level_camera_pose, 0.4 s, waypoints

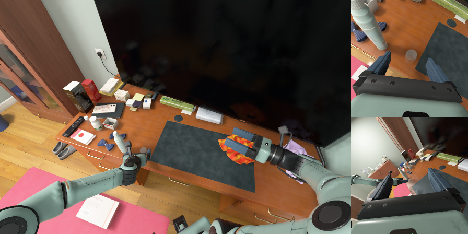R 216 464 298, -81 12 58, 58 39 72, 94. L -189 699 349, -5 69 72, 100 0 8, 94. Camera 805, 0 76 65, 100 0 0
R554616324419512558558539572094 L453675337495569572600500508094

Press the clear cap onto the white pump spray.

L454680340494569572600500508074
